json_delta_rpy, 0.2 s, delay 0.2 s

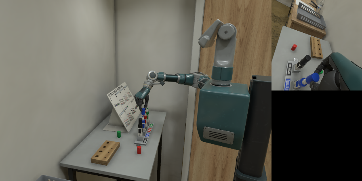R 502 -220 189, -2 0 -100, 26 97 0, 9, tips 15 30 124, 15 63 125, 6 45 63, -10 43 56, -22 41 51. Base. Camera 1 799 617, 46 -85 -26, -88 -48 1

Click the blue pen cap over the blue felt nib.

{"arm": {"position": {"x": -0.2, "y": -0.2, "z": -2.6}, "grip": 0.00}}
